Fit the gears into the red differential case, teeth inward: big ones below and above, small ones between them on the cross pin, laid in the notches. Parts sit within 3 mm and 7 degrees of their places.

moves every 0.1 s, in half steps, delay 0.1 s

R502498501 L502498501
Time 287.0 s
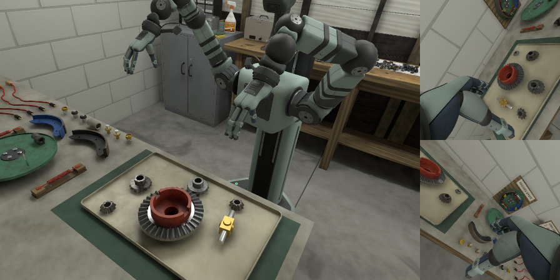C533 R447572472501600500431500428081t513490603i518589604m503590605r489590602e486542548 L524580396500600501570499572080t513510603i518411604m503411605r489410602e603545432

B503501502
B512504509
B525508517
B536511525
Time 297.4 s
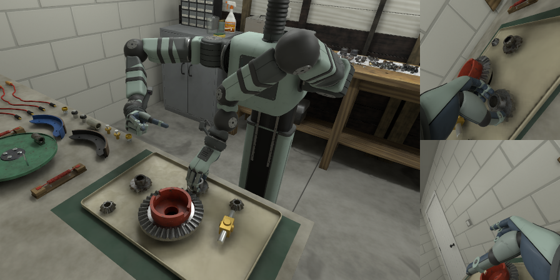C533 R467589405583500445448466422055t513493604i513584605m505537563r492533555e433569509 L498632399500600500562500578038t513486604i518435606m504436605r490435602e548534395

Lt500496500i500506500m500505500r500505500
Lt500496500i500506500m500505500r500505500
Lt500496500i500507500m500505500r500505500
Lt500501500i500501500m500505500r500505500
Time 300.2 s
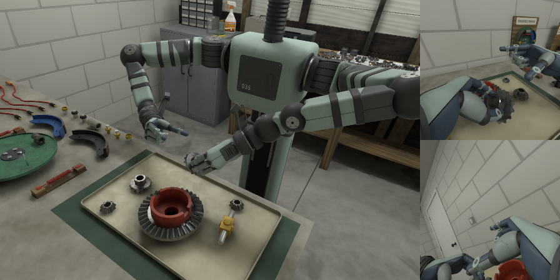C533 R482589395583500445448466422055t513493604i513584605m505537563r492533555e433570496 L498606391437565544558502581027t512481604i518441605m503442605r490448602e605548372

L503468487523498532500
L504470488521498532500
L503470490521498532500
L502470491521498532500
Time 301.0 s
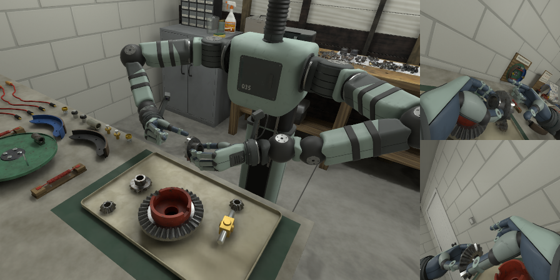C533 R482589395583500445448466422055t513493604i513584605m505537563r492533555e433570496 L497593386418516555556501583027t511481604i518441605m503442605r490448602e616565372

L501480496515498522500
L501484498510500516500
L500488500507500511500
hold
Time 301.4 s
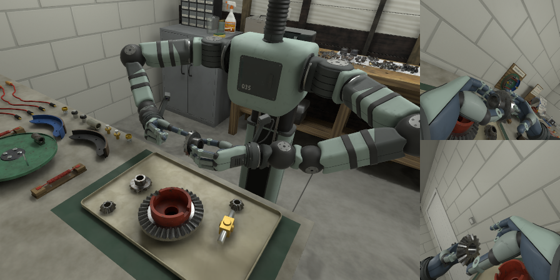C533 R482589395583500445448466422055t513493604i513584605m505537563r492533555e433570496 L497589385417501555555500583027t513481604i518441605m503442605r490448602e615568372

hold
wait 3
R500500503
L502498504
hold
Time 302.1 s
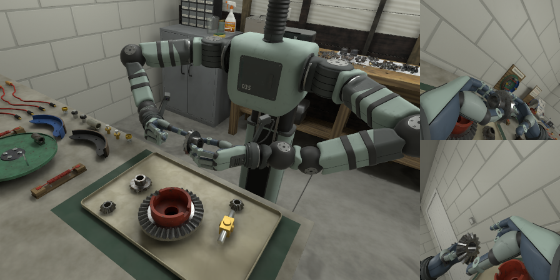C533 R481589395583500445448466422055t513493604i513584605m505537563r492533555e433571496 L497589385416500555555500584027t513481604i518441605m504442605r490448602e615568372

R502498504
hold
hold
R506500499498498499500
R511500496497498495500
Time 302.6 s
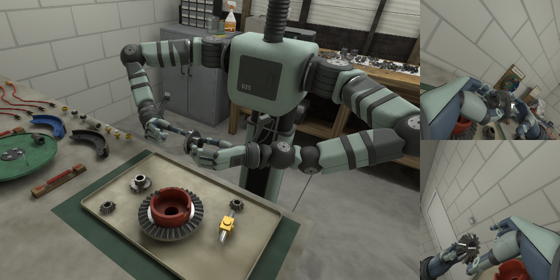C533 R482589395583500445448466422055t513493604i513584605m505537563r492533555e433571496 L497589385416500555555500584027t513481604i518441605m504442605r490448602e615568372

R520502491493498489500
R528504487491498485500
R531504487491498485500
R531502487492500488500e515538466
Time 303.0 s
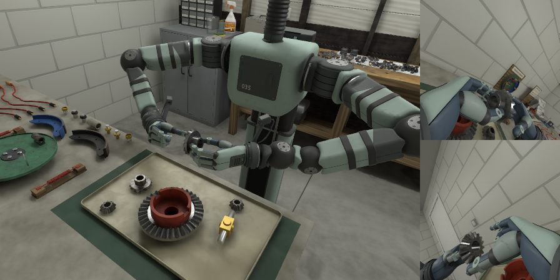C533 R486589393584490447447466422055t513493604i513584605m505537563r492533555e435576489 L497589385416500555555500584027t513481604i518441605m504442605r490448602e615568372

R530498485493500492500
R528496487497500495500t500502500i499500500
R524496489t500506500i500496500 L500498503
R517496491
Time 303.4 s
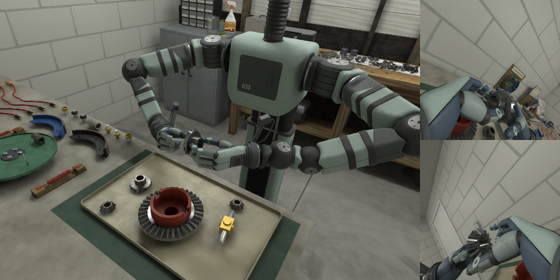C533 R491589389583484447445466424054t513494604i513584605m505537563r492533555e437581483 L497589385417500555555500583027t513481604i518441605m504442605r490448602e615568372

R510496497t500505500
R504498501t500505500i500497500
Rt500506500i500496500
Rt500505500i500496500
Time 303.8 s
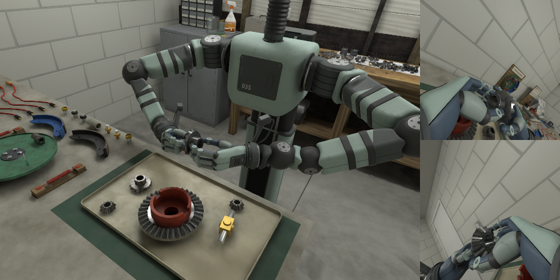C533 R493589388583484447445466424042t513502604i513577605m505537563r492533555e437581482 L497589385416500555555500584027t513481604i518441605m504442605r490448602e615568372

R500498503t499500500i500499500
Rt500508501i500494501m500500499
Rt501517500i501485500m500500497r500500498
Rt501524498i501478499
Rm500500497r500500497
Rt501523498i501479499m500500497
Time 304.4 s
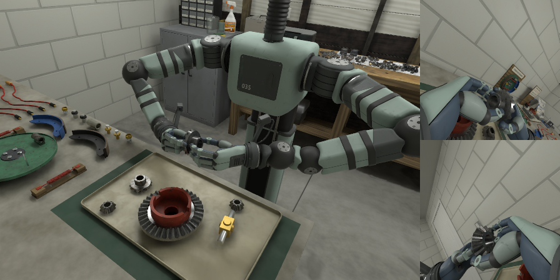C533 R493589388583484447445466424039t513504604i513575606m505537559r492533552e437581482 L497589385416500555555500584027t513481604i518441606m504442605r490448602e615568372

Rr500500498 Lt502484496i499511498m500505499
Rm500500497r500500498 Lt501494499i500504499m500502499
L503498502499500502500t500501500i500500499m500499500
Rm500500497r500500498 Li500499500r500499500
Lt500501500m500499500r500498500
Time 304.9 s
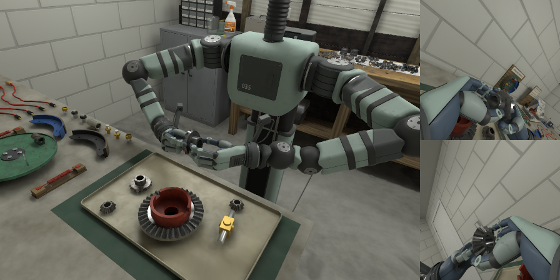C533 R493589388583484447445466424039t512504604i513575606m505537556r492533550e437581482 L497589385416500555555501584030t512483605i518439605m503440605r490448602e615569372

Li500499500
Rt503522498m500501498r500501498 Lt501503500i500497500m500498500r500496500
Lt500506500i500494500m500494500r500491500
L502500501t500508500i500492500m501490500r500490500
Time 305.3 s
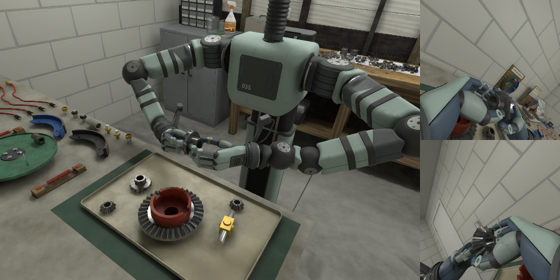C533 R493589388583484447445466424040t512504604i513575606m505538553r492534548e437581482 L497589385416500555555501584036t513485605i518436606m503437605r490443602e615569372

L508500496t500505500i500495500m500492500r500489500
Rr499501499 L517500491m500497500r500491500
L530498485
L539498480
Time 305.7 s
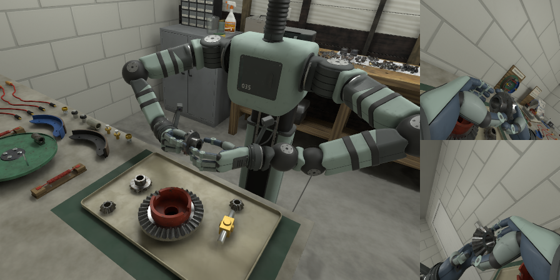C533 R493589388583484447445466424040t512504604i513575606m505538553r491535547e437581482 L500589383416500555555501584047t513490605i518431606m503431605r490431602e619568373

L540498478
L536498480
L526498487
L517498491
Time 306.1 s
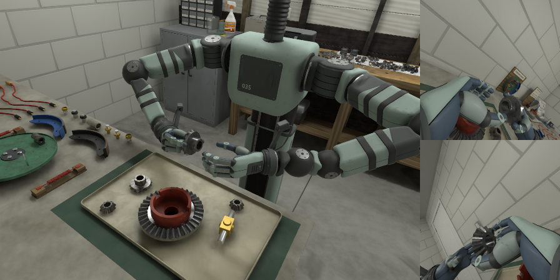C533 R493589388583484447445466424040t512504604i513575606m505538553r491535547e437581482 L508589379416500555555501584046t513490605i518431606m503431605r490430602e626567376

hold
L503498500500500500500
L500498503
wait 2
Lt500502500i500497500m500504498r500501500
Lt500508501i498490501m500516491r500513496
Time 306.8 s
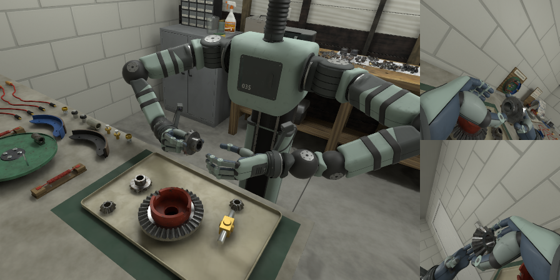C533 R493589388583484447445466424040t512504604i513575606m505538553r491535547e437581482 L509589378416500555555501584046t513490605i518431606m503431605r490430602e627567376

Rt504522498i501479499r500501500 Lt500515500i496484499m501527476r501527483
Lt500517499i496484498m502527465r502533464
Lt500513498m502515469r502523462
Lm501506481
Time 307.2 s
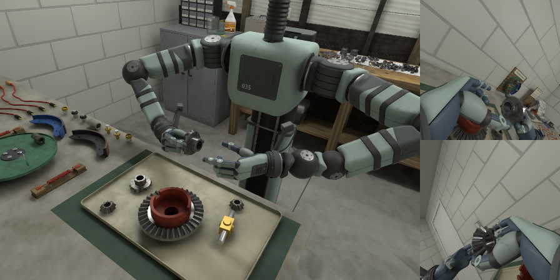C533 R493589388583484447445466424040t513504604i512575605m505538553r491536547e437581482 L509589378416500555555501584056t513506604i514414605m505461576r491463576e627567376

Lm500501493
Lm500501497r500500495
Lt500499500i499501500r500499496
R500498500499498504500 L503502502497502498500t500495501i499504501
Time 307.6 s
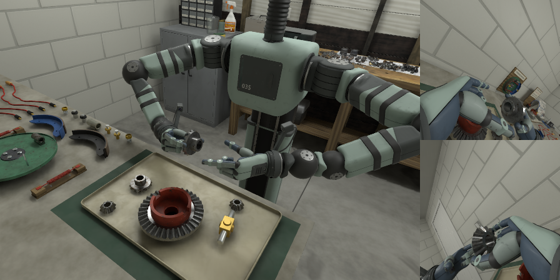C533 R493589388583484447445466424040t513504604i512575605m505538553r491536547e437581482 L509589378416500555555501584060t512511603i513411604m505463563r492467558e627567376

R498500499498494509500 L505506504492506497500t500492501i499507501
R495502496499490517500 L508510503484510495500t500491497i500510496
R493506492498488524500t501522498 L508514503477514490500t500489491i500511491
R493506489498486529500 L509516505473516489500t500489488i500510488e504492501
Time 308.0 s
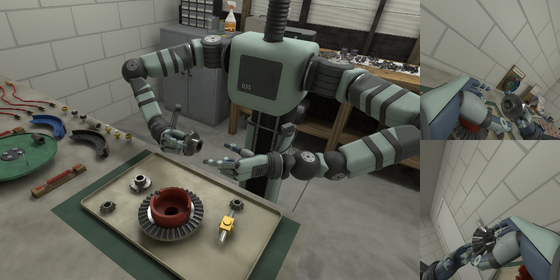C533 R492590387587491452452461421040t513504604i512575605m505538553r491536547e436577482 L510591378420507559559505580045t513501603i513422603m505464563r492466556e627565377

R493506489498484532500 L511520506472518488500t500492495i500501499m500500499e504494501
R493506489499484533500 L512520504469518488500t500493499i501507499m500500498r500500498
R493506489499484533500 L512518504469518488500t500499497i500502496m500499500r500500499
R493508489499482533500 L511520506469520488500t500498498i500503498m500499500
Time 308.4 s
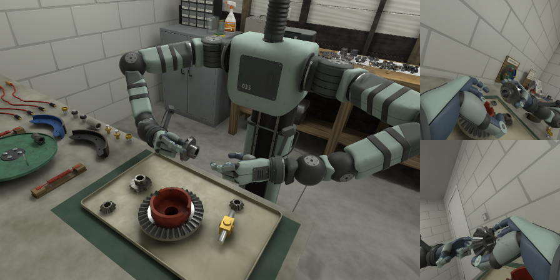C533 R491593385592512462471452417040t512504604i512575605m505538553r491536547e436570480 L512596379429527565570516570030t513490596i513430597m505464562r492466555e628563377

R492506488499482533500 L509520507470520486500t500494498i500505500m500500498r500500498
R493506489499484533500 L509520507470518486500t500502498i500499498m500501500r500500501
R493504489498484532500 L511520506470518486500t500499499i500501498r500500501
R495506491498484532500 L512520507469518488500t500504499i500495499m500500502
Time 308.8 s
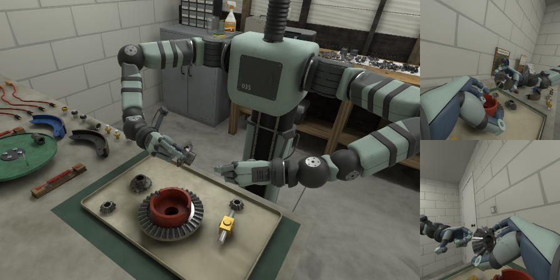C533 R489595382590533473494447415040t512504604i512575605m505538553r491536547e437564475 L515601380442548566580523555027t513488592i513433594m505464561r492466554e627559377

R493506489499484533500 L511520509469518488500i500497499
R493506489499484533500 L509520507469520488500
R494504488499484533500 L509520507470520486500
R496506489499484533500 L511522509470518486500
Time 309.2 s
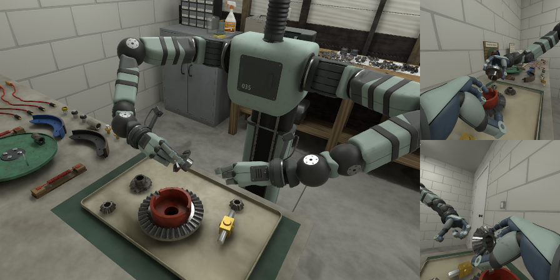C533 R488598380583554483517448416040t512504604i512575606m505538553r491536547e440557470 L517607380456567560589526537032t513491592i513430592m505463563r492466555e625555376

R496506489497482533500 L511520509469518488500
R495506491497482533500 L511520509469518488500
R496506492499484533500 L510520510470518486500
R497506490499484533500 L510522510470518486500
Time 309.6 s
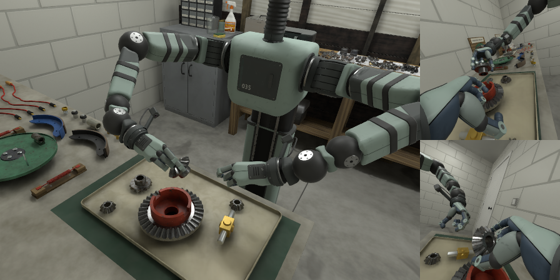C533 R486601377569572492539454420040t512504604i512575606m505538553r491536547e445550464 L520612381469582548595524519032t513491592i513430592m505463563r492466555e622550375

R496508489499484533500 L510522510470520486500
R496508489499484533500 L511522509469520488500
R497506490499482533500 L510520510469518488500
R499506492497482533500 L511522512470518486500
